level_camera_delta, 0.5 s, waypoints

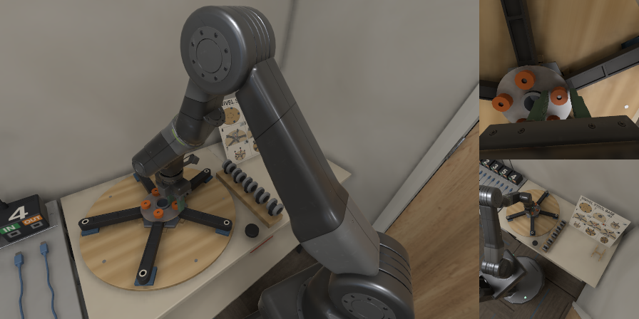R -164 579 487, 1 100 0, 82 -1 -58, 37. Base. Camera 641, 5 61 79, 100 -9 0

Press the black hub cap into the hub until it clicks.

R544466492503505498500 B500500500
